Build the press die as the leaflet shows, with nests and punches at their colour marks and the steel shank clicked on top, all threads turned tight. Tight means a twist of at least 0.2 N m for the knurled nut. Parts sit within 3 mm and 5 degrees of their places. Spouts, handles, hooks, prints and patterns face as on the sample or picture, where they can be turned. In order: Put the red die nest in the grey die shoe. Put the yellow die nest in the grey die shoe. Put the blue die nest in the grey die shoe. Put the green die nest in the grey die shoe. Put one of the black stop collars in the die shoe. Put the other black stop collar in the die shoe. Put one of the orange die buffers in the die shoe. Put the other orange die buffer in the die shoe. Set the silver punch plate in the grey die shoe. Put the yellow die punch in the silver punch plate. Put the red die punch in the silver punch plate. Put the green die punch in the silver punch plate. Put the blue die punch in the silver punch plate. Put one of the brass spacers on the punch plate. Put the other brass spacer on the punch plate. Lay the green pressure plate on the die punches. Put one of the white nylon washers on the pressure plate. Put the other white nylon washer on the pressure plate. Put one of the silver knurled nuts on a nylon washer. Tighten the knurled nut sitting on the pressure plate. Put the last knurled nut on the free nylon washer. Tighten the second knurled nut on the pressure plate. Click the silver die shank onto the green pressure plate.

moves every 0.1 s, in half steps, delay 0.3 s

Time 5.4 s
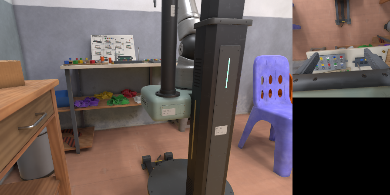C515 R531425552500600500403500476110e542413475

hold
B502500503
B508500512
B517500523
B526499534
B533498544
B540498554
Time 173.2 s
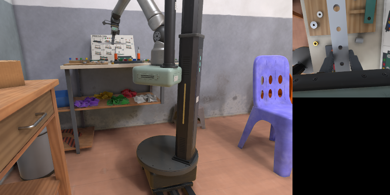C515 R435479611482598496475500597034e493395539

R568516499
R538520501
R514520500
R503512500
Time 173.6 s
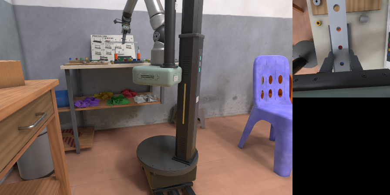C515 R456479610482598495476500597034e501390535

hold
hold
R500506500500502500500
R500512500
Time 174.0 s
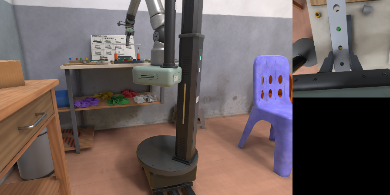C515 R460483610483598495476500597034e501390536

R500514500
R500514500
R500520500
R501524499
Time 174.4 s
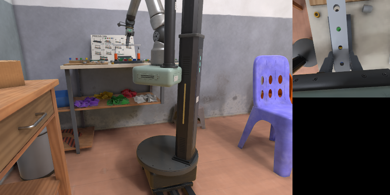C515 R460484610483598495477500597034e501391536

R500528500
R500530500
R500536500
R500536500
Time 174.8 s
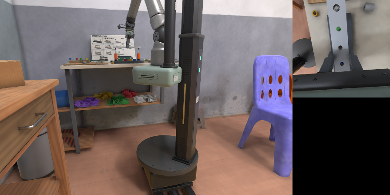C515 R460489610483598496477500597034e500392538

R500530500
R501520499e503502508
R500510500
R500502500
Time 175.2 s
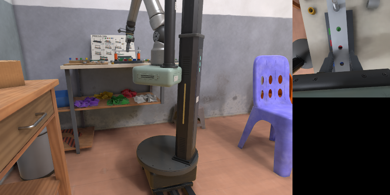C515 R460497610483598495477500597034e498394541

hold
hold
R500500500500500500512
hold
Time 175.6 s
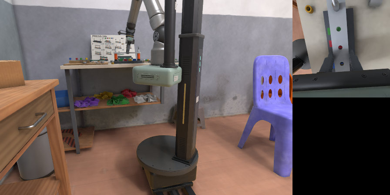C515 R460499610483598496477500597034e498394542

hold
hold
hold
R500492500
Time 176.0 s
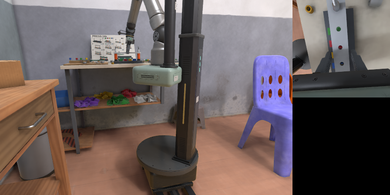C515 R460499610483598496477500597046e498394541

R500480500500500500484
R500460500
R497444500501500499500
R483428497503500497500
R462422493501500496500
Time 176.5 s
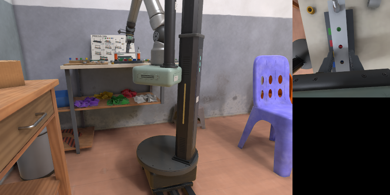C515 R460495610483598496477500597034e499393540

R431438485500500497494
R395462479501498499500
R385492477501500499500
R382512475500500500500
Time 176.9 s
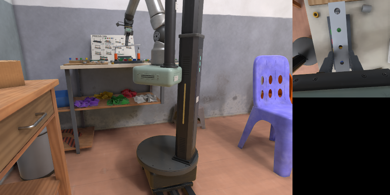C515 R454479610487599497477500597035e499391535

R408522483500500497500
R446516492
R483506497
hold
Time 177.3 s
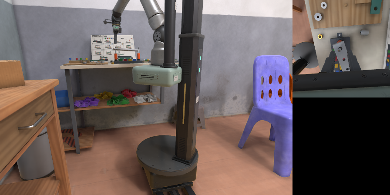C515 R431480605490599498477500597029e488396536

hold
R504492501499498501525
R511486506496496501500
R528492511493494504500
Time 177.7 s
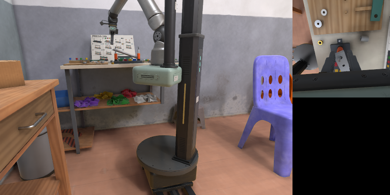C515 R429481605489599498477500597029e487396537

R547502518489490506500
R565512528486486506500
R575526532483484509500
R578536532482484510500
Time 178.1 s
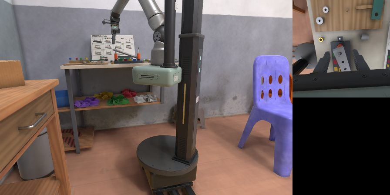C515 R435479607487599492472504596054e491396539

R575542529483484509500
R558544523485486507500
R543542516489490506500
R521534507493494504500
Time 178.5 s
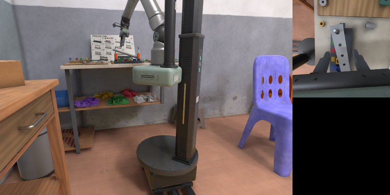C515 R452486614482596477459514590054e496399549

R509522503494496503500
R503512500
hold
hold
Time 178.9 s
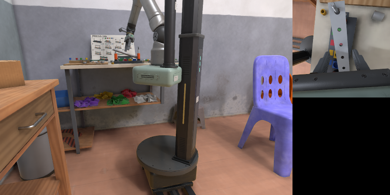C515 R458494616480593469454518587054e497403556

hold
R497506500500498500500
R496514499
R494522494501498499500
R494526492
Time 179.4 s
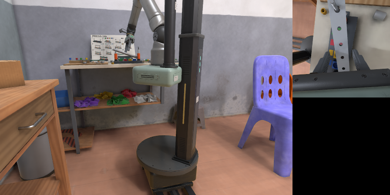C515 R458494616480593469453519587054e497403556

R494524492
R496518496
R497508497
hold
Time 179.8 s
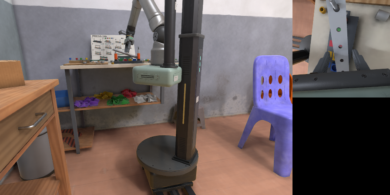C515 R457499615481593469452518586054e496404557

R501500499
R500500500500500500460
R500500500500500500460
R500500500500500500460
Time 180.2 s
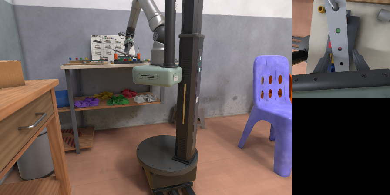C515 R457501614481593469452518586054e495405557

R500500500500500500490
R500500500500500500490
R500500500500500500490
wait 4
R501496501504500499500
R503492503510500496500
R503482503515502490500
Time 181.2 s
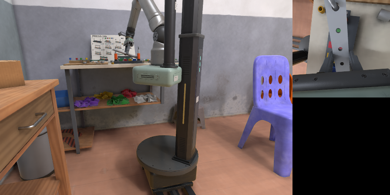C515 R457501614481593470452518586034e495405557

R504476504521502484500
R506470503525502483500
R504470501527502484500
R503472500522502486500
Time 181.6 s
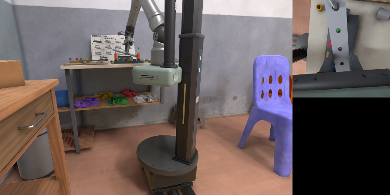C515 R457499615486597478454513588034e494401551

R501476501517502488500
R501480501510502493500
R500480500504500496500
R500480500501500499500
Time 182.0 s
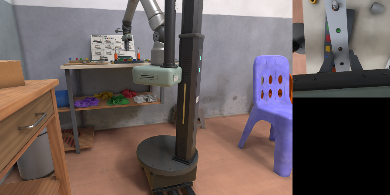C515 R458493615498600497456502590034e493396542

R500478500
R500476500
R500476500
R500478500
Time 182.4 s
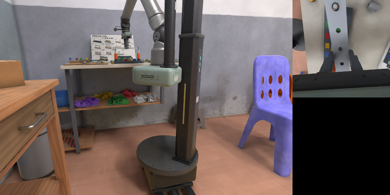C515 R458488615500600500457500590034e494395540

R500482500
R501488499500502500500
R503492494500506500500
R504494490500512500500
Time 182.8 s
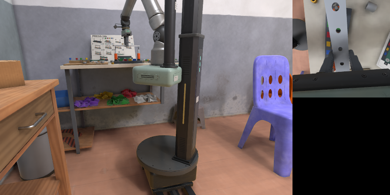C515 R458483615500600500457500590034e495394539

R505496486500516500500
R505498483500520500500
R505500483500520500500
R504502487500516500500
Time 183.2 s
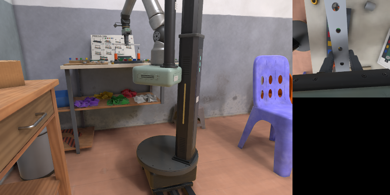C515 R459482614500600500463500593034e496393537

R501502493500510500500
hold
hold
hold
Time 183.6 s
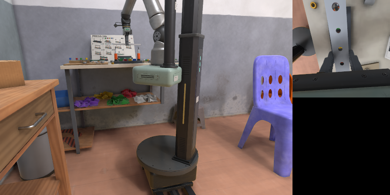C515 R460482611500600500476500597034e496392534

R500506497499502499500
R500512497497502497500
R501514499
R500514500
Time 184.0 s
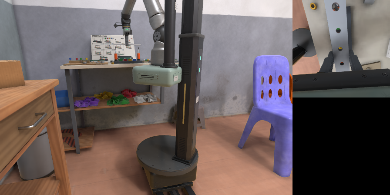C515 R460483610500600500478500597034e496392534

R500518500
R500524500
R500528500
R500530500
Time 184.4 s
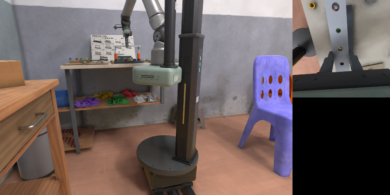C515 R460487610501600499478502597034e495393536

R500536500
R501538499
R500530500
R500520500
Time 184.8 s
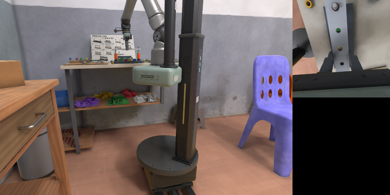C515 R460494610501600499478502597034e493394538

R500510500
hold
hold
R500500500500500500512
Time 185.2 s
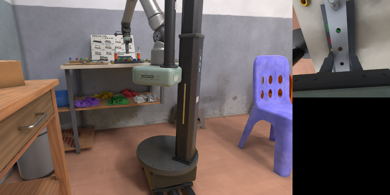C515 R460499610501600499478501597034e491396539

hold
hold
hold
R500498500
R500490500
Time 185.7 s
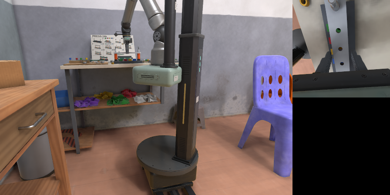C515 R460499610501600499478501597046e491396539

R500476500
R499456499
R493436499
R472424495
R448424491500500500484
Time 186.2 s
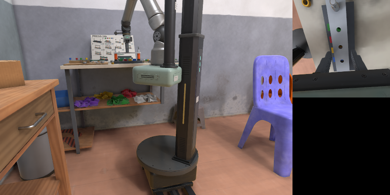C515 R460494610501600499478501597046e493394538

R422448485
R405478483
R395504481500498500500
R395518481
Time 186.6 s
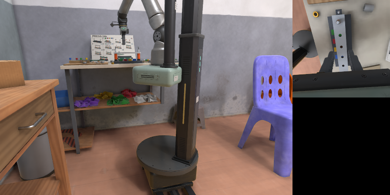C515 R449478608501600499478501597030e492393534

R395526481501500501500
R397530480
R398530481
R399530483e446550518
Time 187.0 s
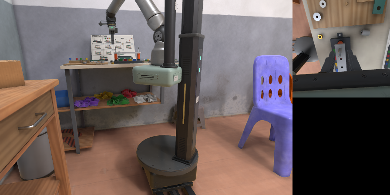C515 R425481604501600499477501597030e480400536

R398532481
R398532481501498501500
R399536480
R406540484
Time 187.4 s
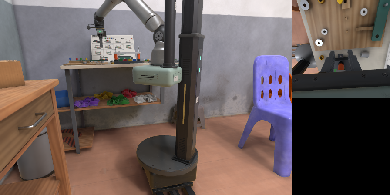C515 R403488600501600499477501597030e467412540

R421542487
R440540489
R465532493
R483524497
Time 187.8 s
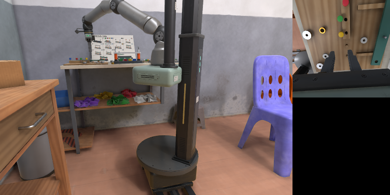C515 R382497596501600500476501597030e454429543

R494512500
hold
hold
hold
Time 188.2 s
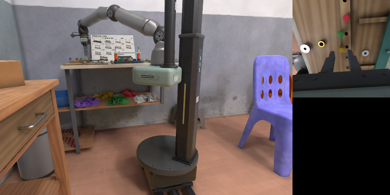C515 R377502595501600500476500597030e450435543

R500506500
R500514500500498503500
R500524500
R501528501500500500500
R500526500
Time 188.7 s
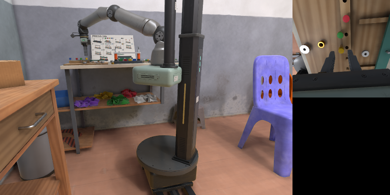C515 R377503595500600500476500597030e450435543

R500516500
R500506500
hold
R500500500500500500469
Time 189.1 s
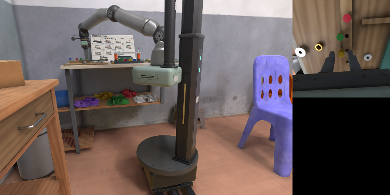C515 R377509595500600500476500597030e450436543

hold
hold
hold
hold
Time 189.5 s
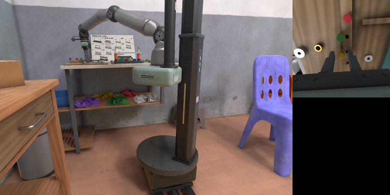C515 R377509595500600500476500597014e450436543

hold
R500490500
R500478500
R500464503
R504456507
R523452517
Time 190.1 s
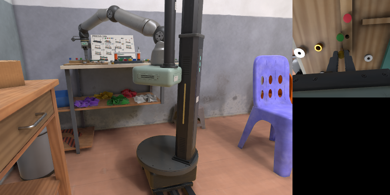C515 R377508595500600500476500597013e450436543

R543452525
R567456529
R585462530
R595464529
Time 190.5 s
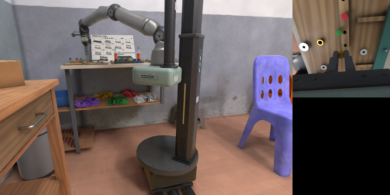C515 R380498598500600500476500597013e454430544

R596470524
R599472521
R599474521
R599474521
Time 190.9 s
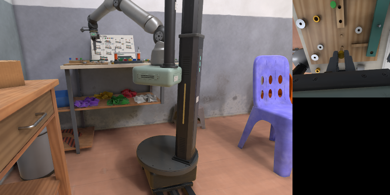C515 R399490604499600500476500597013e466414543

R599474521
R599474521
R599476521499502499500
R598478520
